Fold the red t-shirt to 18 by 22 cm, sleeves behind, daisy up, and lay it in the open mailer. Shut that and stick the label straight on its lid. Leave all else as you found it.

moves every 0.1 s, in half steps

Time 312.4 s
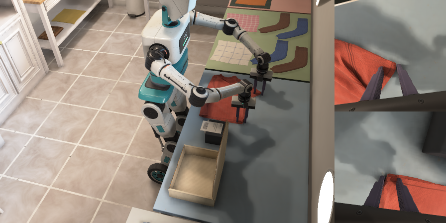C544 R584864596500600500403500522034e520780561 L620864656500600500593500464036e578776714

R496506500 L498504502
R496506500500500500490 L498502502500500500494
R496506500500500500495 L496502502
R496506500500500498503
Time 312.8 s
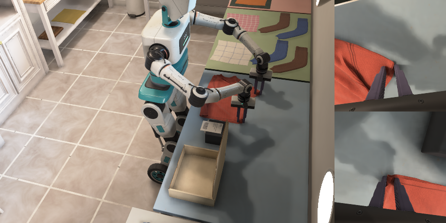C544 R584864596500600500403500522021e520780561 L620864656500600500593500464023e579776715

L498502502
R494506500500500500497 L496504502500500500494
L496504502
R494506500 L496502502
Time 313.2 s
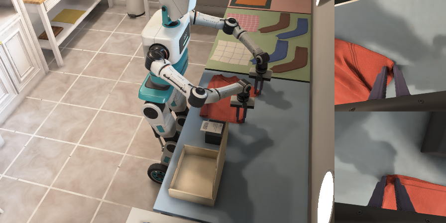C544 R583864597501600500402501522024e520780560 L619864657500600500593500464017e579775716

R494506500
R496506500500502500493 L496504500500500500494
R494506500 L496504500
L496502502
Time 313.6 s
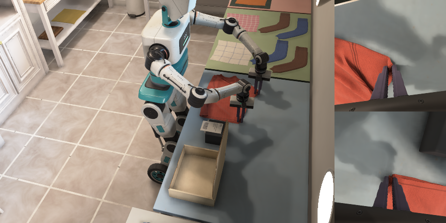C544 R583864597501600500403501523011e519780560 L618864657500600500593500464011e579775717

R496506500
R494506500500500502495 L496504502500500500494
R492506500500500502495 L496504502500500500494
R494506500 L496504502
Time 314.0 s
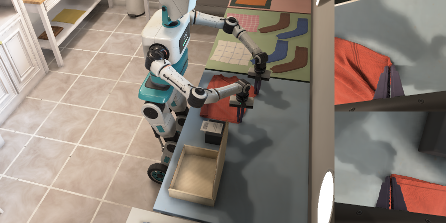C544 R582864597500600500403500523004e519780560 L618864657500600500593500464004e579775718

R494506500 L496504502
R492506500 L496504502
L496504502
hold
